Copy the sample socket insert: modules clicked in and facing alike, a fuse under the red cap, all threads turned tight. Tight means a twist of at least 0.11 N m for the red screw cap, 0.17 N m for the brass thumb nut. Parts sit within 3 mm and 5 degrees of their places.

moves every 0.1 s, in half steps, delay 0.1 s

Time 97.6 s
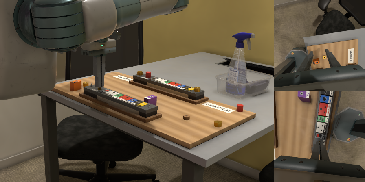C518 R467606596500600500429500430005e525516539 L427584650500600500571500570056e343525646

R500500497
hold
hold
R500500497500500500535
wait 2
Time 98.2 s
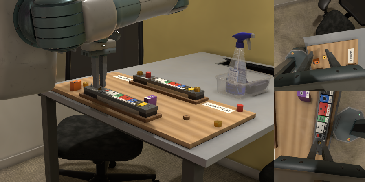C518 R467606596500600500429500430040e525516539 L427584650500600500571500570056e343525646

hold
R503490497
R510476496
R532460490500496500500
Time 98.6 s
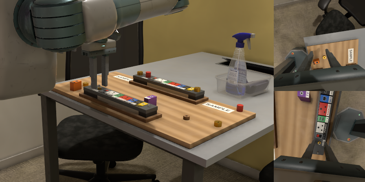C518 R467605596500600500429500430040e526515538 L427584650500600500571500570056e343525646

R562448484500494500500
R599454478500490500500e558472445
R634468472500488500500e573482428
R656484466500484500500e582494415
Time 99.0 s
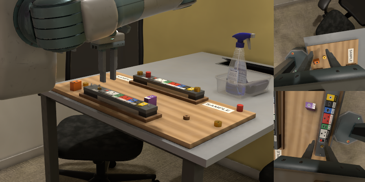C518 R481598593500600500433500426040e534510530 L427584650500600500571500570056e343525646

R667494464500482500500e582506409
R670498464500478500500e577508406
R672500466500474500500
R673500464500470500500
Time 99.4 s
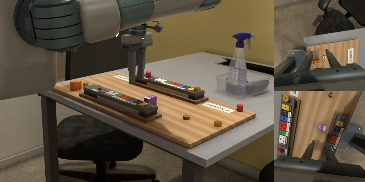C518 R509597588499600500442500419040e548511514 L427584650500600500571500570056e342524646

R673498464500466497500
R673498464500464497500
R673498464500464497500
R672498463500466500500
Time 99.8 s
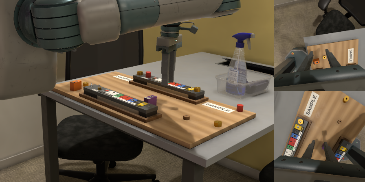C518 R538597583500600500459500409040e556514500 L427584650500600500571500570056e342525646

R672498463500470500500
R672498463500472500500
R673500464500476497500
R667508464500480497500
